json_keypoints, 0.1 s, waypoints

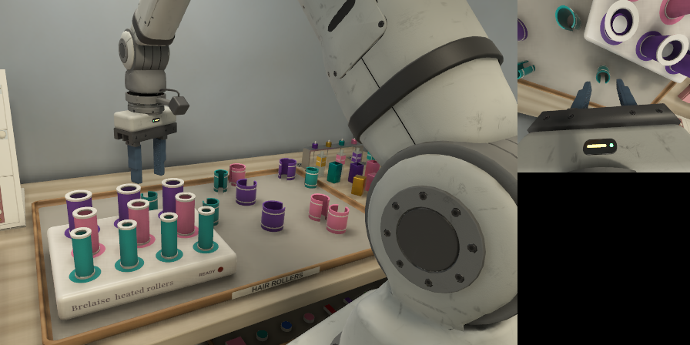R 637 -41 99, 0 0 -100, -29 96 0, 47. Camera -19 276 376, 69 -63 -35, -66 -75 7
{"arm": {"points": [636.9, -41.0, 218.7, 646.9, -72.5, 98.6, 627.2, -8.8, 98.8]}}

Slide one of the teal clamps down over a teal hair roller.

{"arm": {"points": [637.8, -40.9, 197.3, 648.1, -73.0, 77.4, 629.0, -9.1, 77.2]}}
